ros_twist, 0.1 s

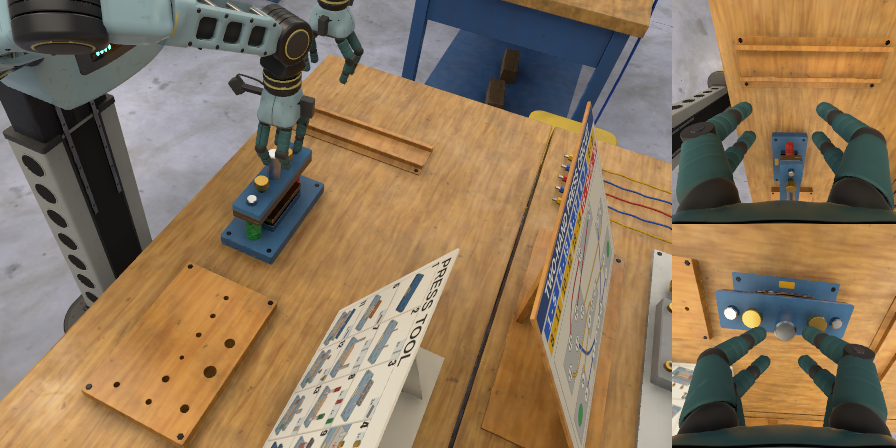R 436 3 176, 0 0 -100, -11 99 0, 36, tips 18 -26 131, 19 27 131, -19 24 130, -19 -24 130. L 398 263 191, 0 0 -100, 100 1 0, 66, tips 19 41 131, 19 -41 131, -19 -41 131, -19 41 131. Camera 791 -629 803, -24 62 -74, 90 43 7

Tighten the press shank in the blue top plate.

right_twist: {linear: {x: -0.082, y: -0.163, z: 0.057}, angular: {x: 0.00, y: 0.00, z: 0.00}}
right_gripper: {position: 0.036}
right_thumb: {thumb_x: 0.000, thumb_y: 0.000, thumb_z: 0.000}
right_index: {index_x: 0.000, index_y: 0.000, index_z: 0.000}
right_middle: {middle_x: 0.000, middle_y: 0.000, middle_z: 0.000}
right_ring: {ring_x: 0.000, ring_y: -0.011, ring_z: 0.009}
left_twist: {linear: {x: 0.000, y: 0.000, z: 0.000}, angular: {x: 0.00, y: 0.00, z: 0.00}}
left_gripper: {position: 0.067}
left_thumb: {thumb_x: 0.000, thumb_y: 0.000, thumb_z: 0.000}
left_index: {index_x: 0.000, index_y: 0.000, index_z: 0.000}
left_middle: {middle_x: 0.000, middle_y: 0.000, middle_z: 0.000}
left_ring: {ring_x: 0.000, ring_y: 0.000, ring_z: 0.000}
